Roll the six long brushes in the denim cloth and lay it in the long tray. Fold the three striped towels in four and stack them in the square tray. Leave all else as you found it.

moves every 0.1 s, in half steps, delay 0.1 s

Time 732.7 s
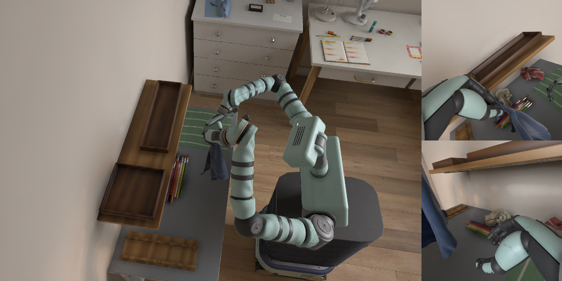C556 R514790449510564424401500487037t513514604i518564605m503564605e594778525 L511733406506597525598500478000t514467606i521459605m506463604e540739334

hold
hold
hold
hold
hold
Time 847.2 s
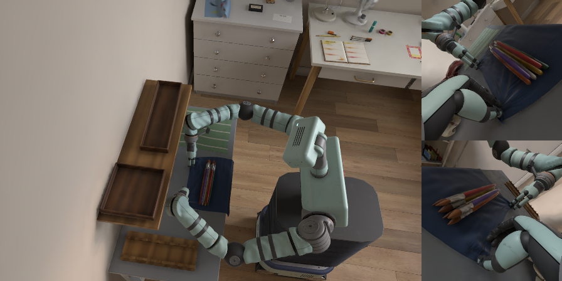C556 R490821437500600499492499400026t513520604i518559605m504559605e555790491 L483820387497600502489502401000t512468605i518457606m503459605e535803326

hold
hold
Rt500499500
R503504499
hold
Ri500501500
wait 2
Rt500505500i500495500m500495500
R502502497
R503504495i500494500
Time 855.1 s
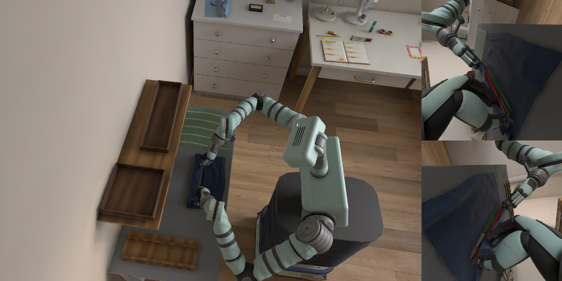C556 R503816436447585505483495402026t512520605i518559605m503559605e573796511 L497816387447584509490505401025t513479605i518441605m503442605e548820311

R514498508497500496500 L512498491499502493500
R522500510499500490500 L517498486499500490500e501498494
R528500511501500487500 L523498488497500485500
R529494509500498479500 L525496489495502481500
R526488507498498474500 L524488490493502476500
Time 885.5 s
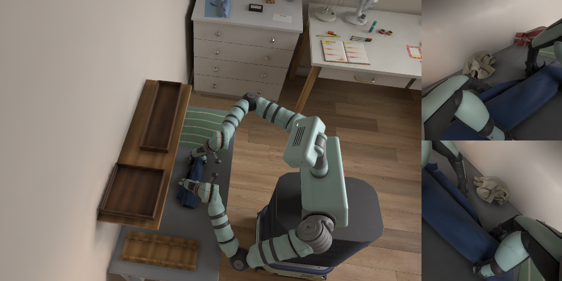C556 R496821435498600492401499511046t513508605i517577608m504557606e560784500 L491821407508589545597503476081t512511603i518411604m503410605e542818324

R503500499m500490497
R505500498t500516498i500499500m500489497
hold
R503500499i500499500
Rm501487497
R503498499
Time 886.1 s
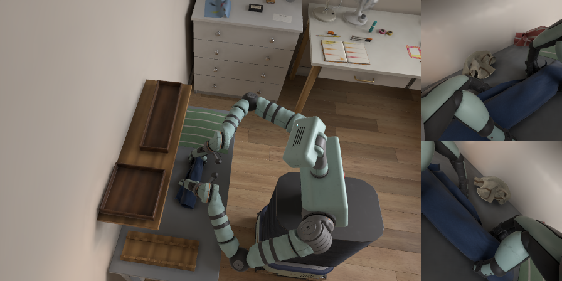C556 R496821435497600492401498511044t514510604i517575608m503558606e560784500 L491821407508589545597503476081t512511603i518411604m503410605e542818324

hold
Rt500516498i500499500
hold
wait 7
R503498499
hold
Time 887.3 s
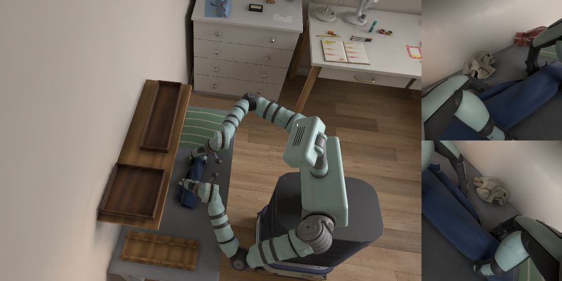C556 R496821435497600492401498511043t514510604i517573608m503558607e560783500 L491821407508589545597503476081t512511603i518411604m503410605e542818324

hold
hold
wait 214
R501500498499500502500
R503500499500500504500
R503500499502500505500
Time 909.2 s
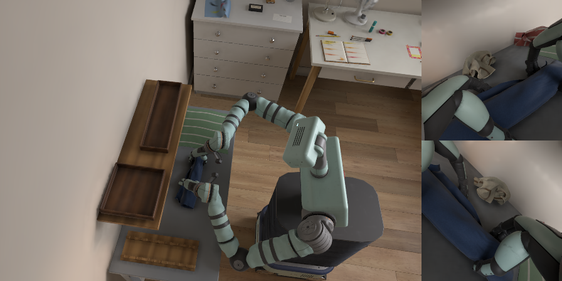C556 R496821435496600492401497511043t514510604i517573608m503558607e560784500 L491821407508589545597503476081t512511603i518411604m503410605e542818324

R503500499502500505500
R503500499500500504500
R503500499500500504500m500486495
hold
hold
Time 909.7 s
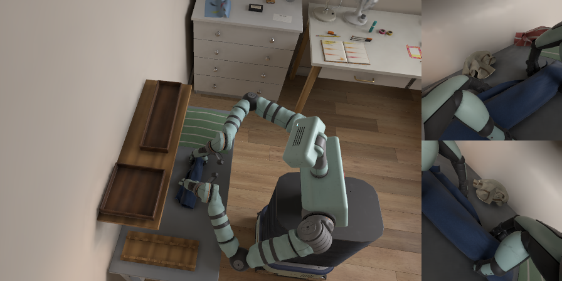C556 R497821435492599492401493511043t514510604i517573608m503558608e560784501 L491821407508589545597503476081t512511603i518411604m503410605e542818324

R500498500
R500494500
R502490501
R503486499
R503482499
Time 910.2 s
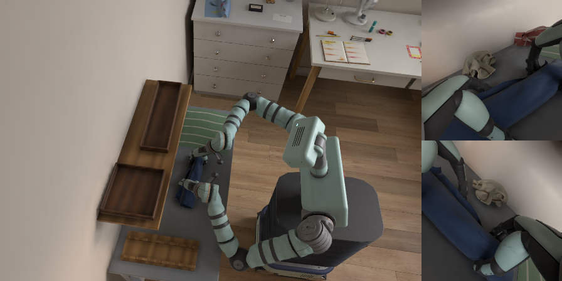C556 R496820435492599492401493511043t514510604i517573608m502558608e560784501 L491821407508589545597503476081t512511603i518411604m503410605e542818324

R503480499
R501478498
R502478497
R502478497
R501478498
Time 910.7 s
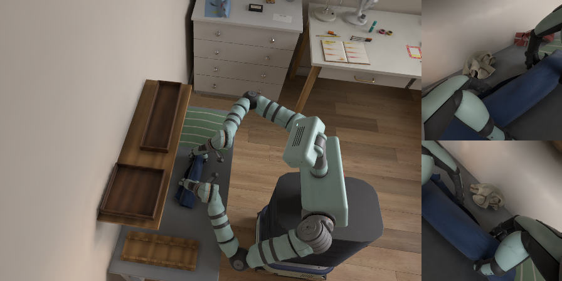C556 R496815434492599492401493511043t514510604i517573608m502558608e560782501 L491821407508589545597503476081t512511603i518411604m503410605e542818324

R501478498
R502480497
R502484497
R502486497
Rt499516498
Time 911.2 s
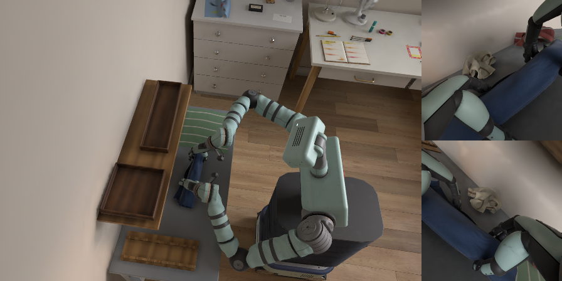C556 R496811434492599492401493511043t514510604i517573608m502558608e560779500 L491821407508589545597503476081t512511603i518411604m503410605e542818324

R503494499
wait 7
L503496499t500490502i500508501m500504500
L505496498m500505500
Lt500491501i500507501
L505496498t500495500i500505500m500505500
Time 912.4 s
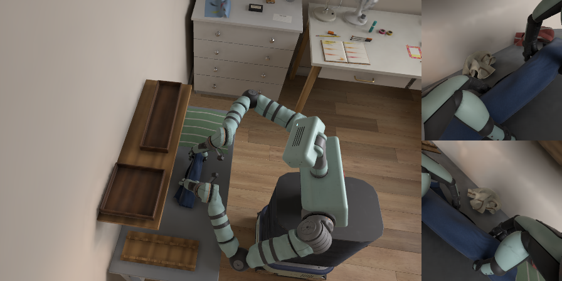C556 R496811434492599492401493511043t514511605i517573608m502558608e559779500 L491821407508589545597503476074t513503605i518419605m503414605e542818324

Lt500496500i500505500m500505500
L505496498t500496500m500505500
Lt500495500i500504500m500505500
L505494498t500495500i500505500m500505500
Lt500495500m500505500
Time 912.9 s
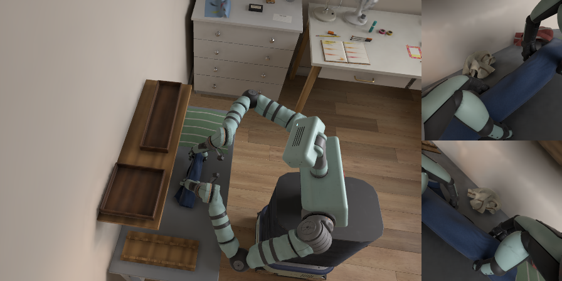C556 R496811434492599492401493511043t514511605i517573608m502558608e559779500 L492820407508589545597503476063t513497605i517424605m503420605e542818324

Ri500499499 Lt500496500i500505500m500505500
L505496498t500496500i500505500m500505500
Lt500496500i500505500m500505500
Rt501517498m501485495 L504494500t500496500i500505500m500505500
Lt500496500m500505500
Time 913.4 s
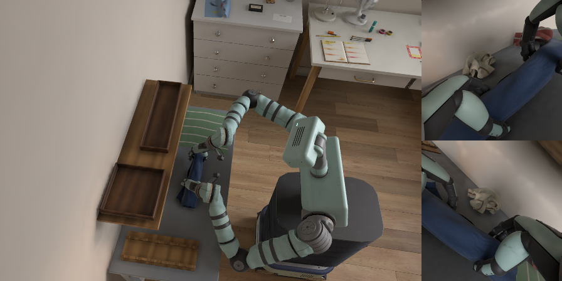C556 R496811434492599492401493511042t513510605i517572607m503559608e559779500 L492820407508589545597503476052t513492605i517428605m503428605e542818324

Ri500499500m501484495 Lt500496500i501500500m500505500
L503496499m500505500
Rt501518497 Lt500501500m500505500
Lt500501500m500505500
Li500501500m500506500
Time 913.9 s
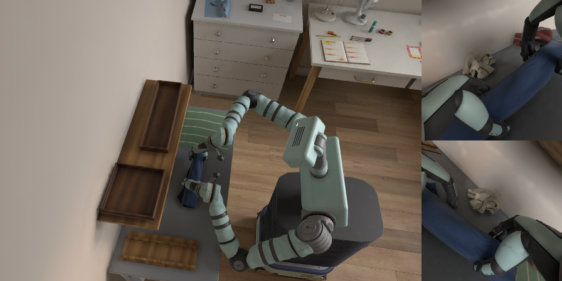C556 R496811434492599492401493511042t513510605i517571607m502558608e559779500 L492820407508589545597503476050t513492605i518427605m503432606e542818324

Rm501483494 Lm500506499
Ri500499500 Lm500506499
Lm501506499
Lt500499500m501506500
Lm500506500
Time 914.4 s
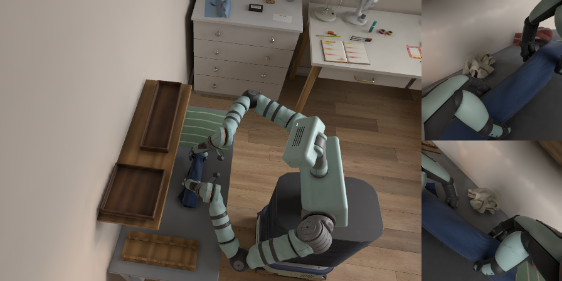C556 R496811434492599492401493511041t513511605i517571607m502558608e559779500 L492820407508589545597503476049t513494604i518427605m503436606e542818324

Lm500506499
Lt500499500m500507499
Lm500507499
hold
Rt501514498i500498500m501488496 Lm500506499
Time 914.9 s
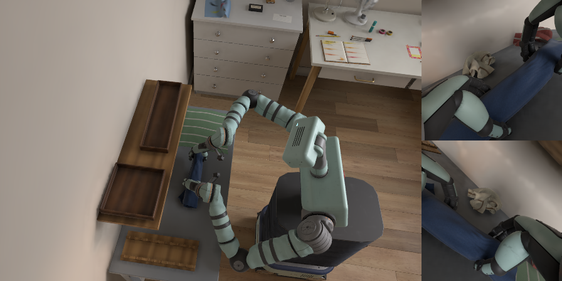C556 R496811434492599492401493511025t514521603i517570607m503548605e559779500 L492820407508589545597503476046t513494604i518428605m503444606e542818324

Rt500508498i500497499m501494498 Lm500505500
Ri500497499m501493498 Lm500505500
Rt500508498i500496499m501491498 Lm500505500
Rt500510498i500495499m500489497 Lm500505500
Rm500488497 Lm500506500
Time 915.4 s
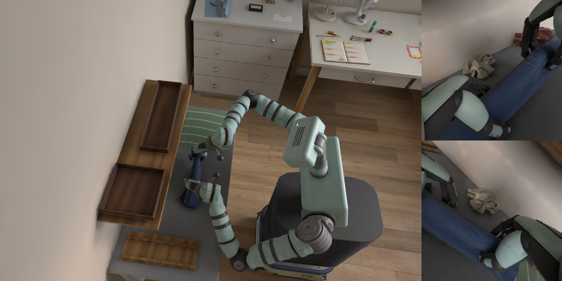C556 R496811434492599492401493511018t514525603i517567606m504546606e559779500 L492820407508589545597503476042t513494604i518428605m503450605e542818324

Rt500509498 Lm500506500
Rt500504500i501502500m502491497 Lm500506499
Rt499505499i501502500 Lm500506499
Lm500506499
Lt500498500i500501500m500502500
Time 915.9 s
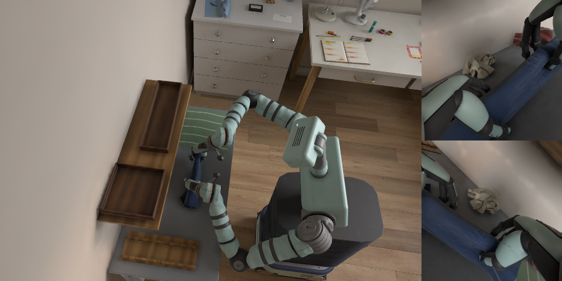C556 R496811434492599492401493511015t514526604i518564605m502542608e559779500 L492820407508589545597503476039t513494604i518428605m503457605e542818324

Lt500491500i500505500m501501499
Lt501485499i499509500m501503498
Rt500506499 Lt501481498i499511499m501505497
Lt501483498i499510499m500507498
Lt501486498i500509499m500508498
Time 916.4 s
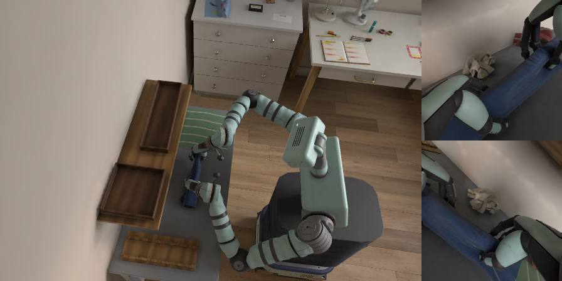C556 R496811434492599492401493511015t514526604i518565605m503542607e559779500 L492820407508589545597503476024t513485604i517436605m504460605e542818324

Ri500499500 Lt501488498i500507499
Rt500508498i500498500m501493496 Lt501487497i500506499
Rt500509498m501492496 Lt501487497i500505499
Rt500511497i500497500
Rt500511497i500497500 Lt501487497
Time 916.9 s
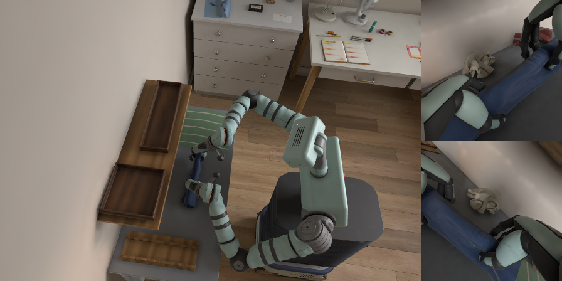C556 R496811434492599492401493511014t514526604i518563605m503542607e559779500 L492820407508589545597503476012t513478604i517447604m502460606e542818324

Rt500512496i500497499m501491495 Li500502500
Rt500513496i500497499
Rt501514495i500497499m501490494 Lt501487497i500502500
hold
hold
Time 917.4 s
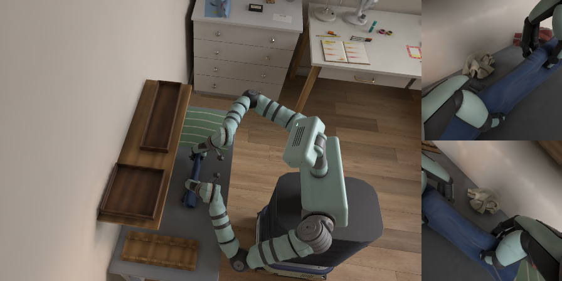C556 R496811434492599492401493511010t514528604i518559604m505544608e559779500 L492820407508589545597503476010t513477604i517449603m501460607e542818324

Rt500508498i500502501m498490495
Rt500509498i500501501
Rt500510497m498489495
Rt500512496i500498499m501489494 Lt501487496i500502499
Rt501513495i500497499
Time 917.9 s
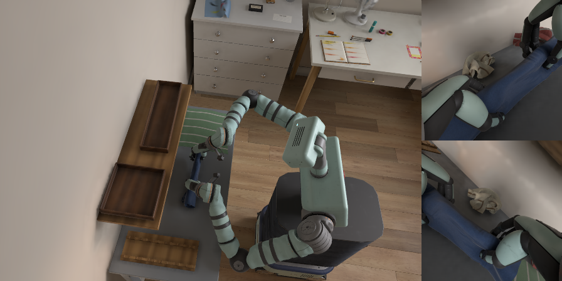C556 R496811434492599492401493511010t513529604i518559605m502544608e559779500 L492820407508589545597503476009t513476604i517449604m501459607e542818324

hold
Rt501513496m500488494 Li500501500
Lt501488497
hold
hold
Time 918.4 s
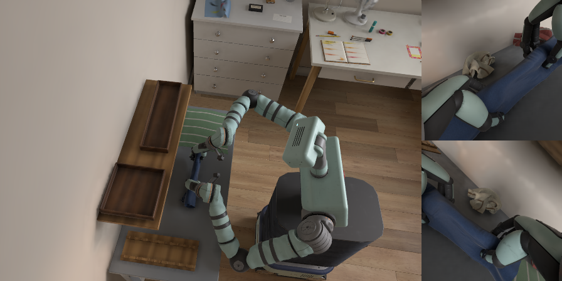C556 R496811434492599492401493511007t513530604i518557604m500544608e559779500 L492820407509589545597503476009t513476604i517449604m501459607e542818324

Li500502499
R503496499500502500500
hold
hold
hold
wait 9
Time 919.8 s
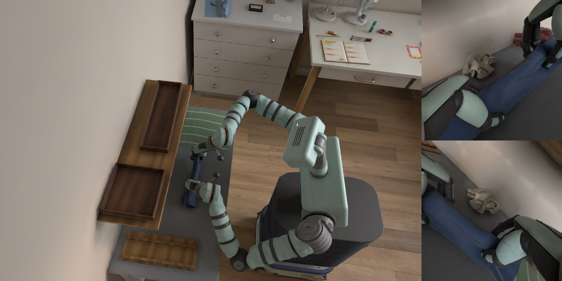C556 R496810434492599492401493512007t513531604i518557604m500544608e559779500 L492820407509589545597503476009t513476604i517450603m501459607e542818324

hold
hold
hold
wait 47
R503494499496500503500 L504490497497498501500
R503494499492500502500 L503484495492498502500
